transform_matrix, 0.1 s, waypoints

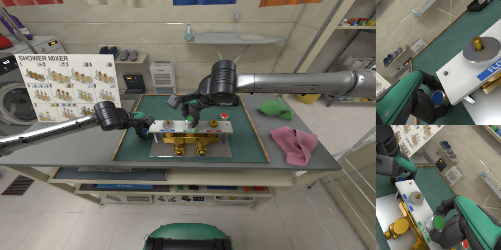R 472 -7 128, 0 -1 -100, 89 45 0, 29, tips 15 24 124, 24 68 125, 6 68 125, -10 43 56, -22 42 51. L 496 193 26, 0 0 -100, -100 7 0, 29, tips 15 -23 124, 24 -66 125, 6 -68 125, -10 -40 61, -21 -40 55. Base. Head 1 39. Camera 152 1 450, 68 1 -74, 1 -100 0
right matrix: -0.454 0.891 0.001 0.472 0.891 0.454 -0.006 -0.007 -0.006 -0.002 -1.000 0.128; gripper: 0.029; thumb: 0.015 0.024 0.124; index: 0.024 0.068 0.125; middle: 0.006 0.068 0.125; ring: -0.010 0.043 0.056; little: -0.022 0.042 0.051
left matrix: -0.068 -0.998 0.000 0.496 -0.998 0.068 -0.001 0.193 0.001 0.000 -1.000 0.026; gripper: 0.029; thumb: 0.015 -0.023 0.124; index: 0.024 -0.066 0.125; middle: 0.006 -0.068 0.125; ring: -0.010 -0.040 0.061; little: -0.021 -0.040 0.055
base: 0.000 0.000 0.000
head: 0.010 0.674

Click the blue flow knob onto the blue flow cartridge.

right matrix: -0.454 0.891 -0.007 0.473 0.891 0.454 0.003 -0.006 0.006 -0.005 -1.000 0.131; gripper: 0.015; thumb: 0.018 0.057 0.112; index: 0.022 0.050 0.119; middle: 0.006 0.051 0.118
left matrix: -0.063 -0.998 -0.004 0.496 -0.998 0.063 0.003 0.193 -0.003 0.005 -1.000 0.027; gripper: 0.014; thumb: 0.017 -0.053 0.114; index: 0.022 -0.051 0.120; middle: 0.005 -0.056 0.120; ring: -0.010 -0.040 0.059; little: -0.021 -0.040 0.054
base: 0.000 0.000 -0.001
head: 0.016 0.675
